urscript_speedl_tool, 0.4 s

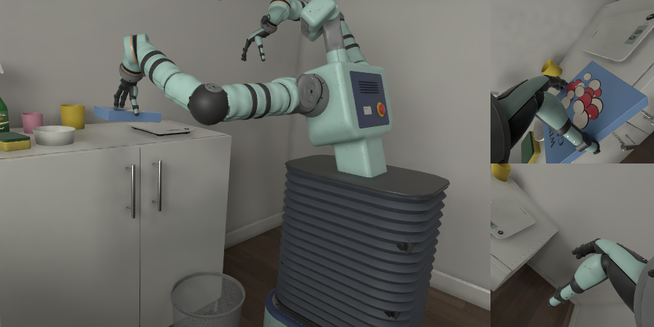R 26 -54 1411, 0 100 0, -73 0 68, 81, tips 13 -10 103, 18 89 104, 3 90 105. L -339 139 1062, -1 100 1, 65 1 -76, 81, tips 13 20 98, 18 -99 98, 3 -98 100. Camera 1039, 2 25 97, 100 -7 0

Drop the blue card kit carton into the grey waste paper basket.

speedl(in_tool([0.003, 0.000, 0.001, 0.00, 0.00, 0.00]), a=5) # right
rq_move(0) # right
set_thumb([0.000, 0.000, 0.000]) # right
set_index([0.000, 0.000, 0.000]) # right
set_middle([0.000, 0.000, 0.000]) # right
speedl(in_tool([0.025, 0.241, 0.029, 0.00, -0.02, 0.08]), a=5) # left
rq_move(0) # left
set_thumb([0.000, 0.000, 0.000]) # left
set_index([0.000, 0.000, 0.000]) # left
set_middle([0.000, 0.000, 0.000]) # left
